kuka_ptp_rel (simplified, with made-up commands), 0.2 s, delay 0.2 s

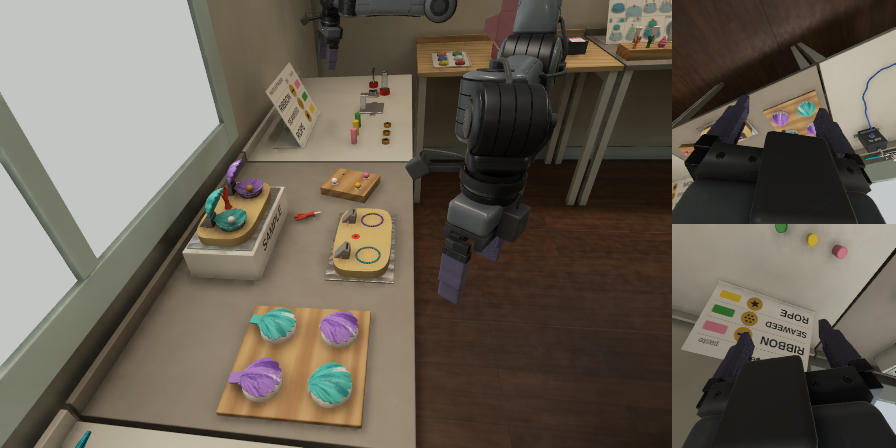R joints 21 3 8 78 25 -88 118, 574 -358 284, 19 -4 -98, -47 88 -13, 94. L joints 6 21 67 81 22 -102 55, 197 736 307, 5 1 -100, 57 82 3, 94. Torso joints 786. Base. Camera 289 1145 690, 16 -78 -60, -99 -14 -8

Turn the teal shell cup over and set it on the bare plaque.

R: PTP_REL {A1 0.47, A2 -0.62, A3 -2.06, A4 2.23, A5 -12.40, A6 6.18, A7 -3.33}
L: PTP_REL {A1 -0.01, A2 -0.06, A3 0.06, A4 -0.07, A5 -0.01, A6 0.12, A7 -0.04}
